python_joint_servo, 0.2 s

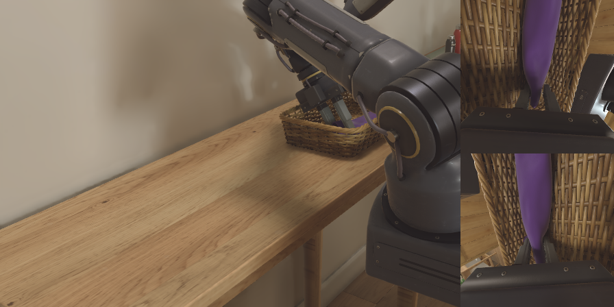R joints 27 43 13 89 -34 81 -83, 379 -354 31, -54 1 -84, 84 -2 -54, 24. L joints -24 81 31 55 -23 88 -35, 385 -166 33, -54 1 -84, -84 2 54, 24. Torso joints 481. Base. Camera -180 867 452, 60 -71 -37, -77 -63 -5
right.servo_j([0.476, 0.756, 0.224, 1.549, -0.586, 1.419, -1.452])
right.gripper.move(0.024)
left.servo_j([-0.421, 1.411, 0.534, 0.963, -0.396, 1.529, -0.615])
left.gripper.move(0.024)
torso.move(0.481)
base.move(0.000, 0.000, 0.000)

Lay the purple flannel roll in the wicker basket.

right.servo_j([0.476, 0.756, 0.224, 1.549, -0.587, 1.418, -1.452])
left.servo_j([-0.422, 1.411, 0.533, 0.963, -0.396, 1.528, -0.615])
